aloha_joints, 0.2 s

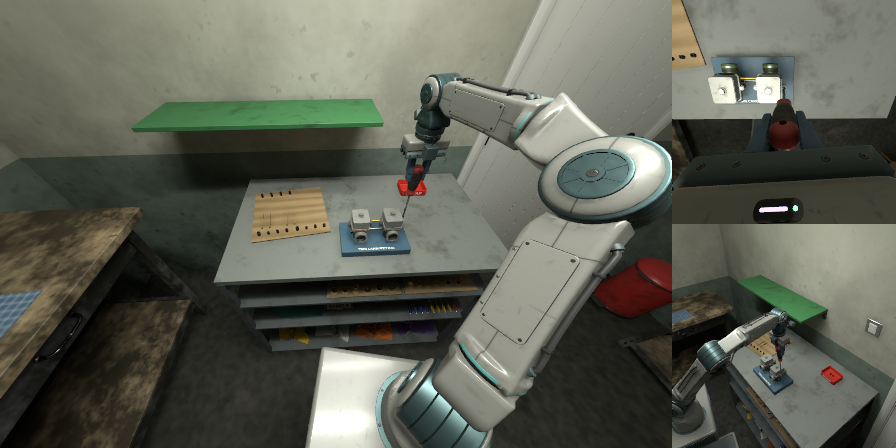R joints 40 36 67 79 -33 86 -171, 592 3 293, 1 0 -100, 27 -96 0, 31. Torso joints 510. Camera 3 161 673, 69 9 -72, 13 -99 0
[0.704, 0.630, 1.174, 1.377, -0.578, 1.494, -2.980, 0.28, 0.510]

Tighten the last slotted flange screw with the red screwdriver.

[0.674, 0.650, 1.158, 1.347, -0.584, 1.525, -2.978, 0.21, 0.510]
